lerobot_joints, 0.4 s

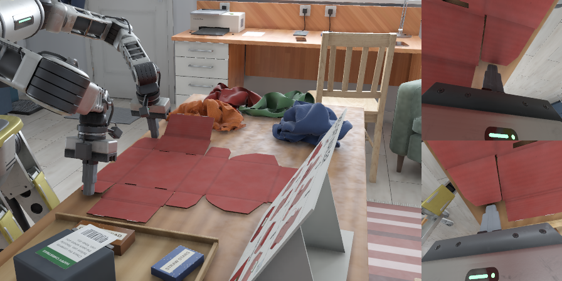R joints 77 32 -114 122 69 -86 21, 274 -151 21, -7 -26 -96, 96 -27 0, 0. L joints 65 49 -94 113 56 -88 -37, 378 241 20, 7 26 -96, -96 26 0, 0. Torso joints 417. Base. Camera 579 -1168 534, -2 93 -35, 100 2 1
{"right_j1.pos": 77.2, "right_j2.pos": 32.1, "right_j3.pos": -114.1, "right_j4.pos": 122.1, "right_j5.pos": 68.9, "right_j6.pos": -85.6, "right_j7.pos": 21.2, "right_grip.pos": 0, "left_j1.pos": 64.7, "left_j2.pos": 49.4, "left_j3.pos": -93.8, "left_j4.pos": 112.6, "left_j5.pos": 55.7, "left_j6.pos": -88.0, "left_j7.pos": -37.0, "left_grip.pos": 0, "t1.pos": 417.3, "forward.pos": 0.0, "left.pos": 0.0, "turn_left.pos": 0.0}

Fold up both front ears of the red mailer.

{"right_j1.pos": 75.0, "right_j2.pos": 43.5, "right_j3.pos": -113.2, "right_j4.pos": 128.3, "right_j5.pos": 59.3, "right_j6.pos": -71.8, "right_j7.pos": 17.5, "right_grip.pos": 0, "left_j1.pos": 62.3, "left_j2.pos": 55.0, "left_j3.pos": -89.8, "left_j4.pos": 111.0, "left_j5.pos": 64.6, "left_j6.pos": -76.3, "left_j7.pos": -45.8, "left_grip.pos": 0, "t1.pos": 417.4, "forward.pos": 0.0, "left.pos": 0.0, "turn_left.pos": 0.0}
